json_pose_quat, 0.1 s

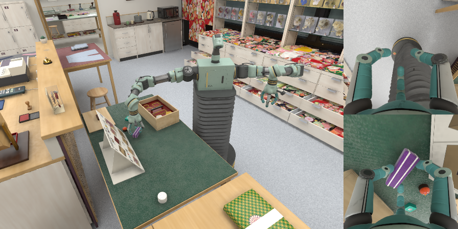R 399 -611 47, 0 0 -100, -27 -96 0, 60, tips 0 -25 147, 39 22 147, -39 22 147. L 330 329 200, 0 1 -100, 89 -46 0, 50, tips 0 33 146, 28 -17 147, -29 -16 146. Base. Camera 1620 -316 972, -84 -2 -55, 0 100 -4
{"right": {"position": [0.399, -0.611, 0.047], "rotation": [0.001, -0.991, 0.136, 0.001], "gripper": 0.060, "thumb": [0.000, -0.025, 0.147], "index": [0.039, 0.022, 0.147], "middle": [-0.039, 0.022, 0.147]}, "left": {"position": [0.330, 0.329, 0.200], "rotation": [0.004, -0.855, -0.519, -0.002], "gripper": 0.050, "thumb": [0.000, 0.033, 0.146], "index": [0.028, -0.017, 0.147], "middle": [-0.029, -0.016, 0.146]}, "base": [0.000, 0.000, 0.000]}

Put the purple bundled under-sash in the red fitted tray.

{"right": {"position": [0.376, -0.593, 0.099], "rotation": [-0.006, -0.984, 0.179, 0.001], "gripper": 0.046, "thumb": [0.000, -0.019, 0.145], "index": [0.034, 0.017, 0.146], "middle": [-0.034, 0.017, 0.146]}, "left": {"position": [0.330, 0.330, 0.200], "thumb": [0.000, 0.034, 0.146], "middle": [-0.029, -0.017, 0.147]}}
